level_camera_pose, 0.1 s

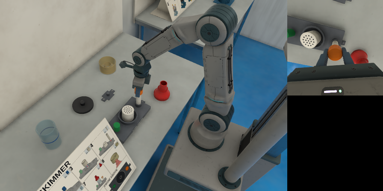R 24 846 731, -3 100 0, 23 1 97, 39. Base. Camera 1739, 4 77 64, 100 -6 0
R506712433497600500523501597039 B500500500

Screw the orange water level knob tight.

R506713432496600500569503572029
